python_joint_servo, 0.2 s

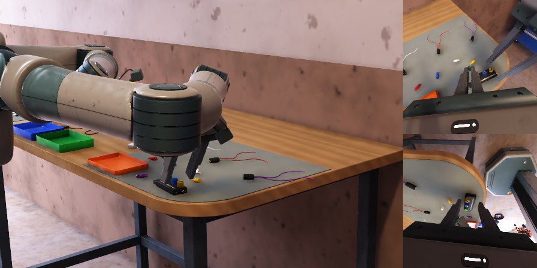R joints -23 88 21 133 108 -64 -42, 398 -336 888, 10 52 -85, -98 19 0, 52. L joints 85 -14 -92 117 -136 98 96, 435 -262 906, 57 -34 -75, -50 -86 0, 9. Torso joints 614. Camera -520 -1438 1333, 65 72 -24, 74 -67 -3
right.servo_j([-0.408, 1.544, 0.363, 2.315, 1.881, -1.119, -0.734])
right.gripper.move(0.052)
left.servo_j([1.480, -0.239, -1.597, 2.035, -2.381, 1.709, 1.681])
left.gripper.move(0.009)
torso.move(0.614)

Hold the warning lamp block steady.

right.servo_j([-0.409, 1.546, 0.362, 2.313, 1.882, -1.117, -0.734])
left.servo_j([1.480, -0.239, -1.595, 2.034, -2.378, 1.709, 1.681])
left.gripper.move(0.000)
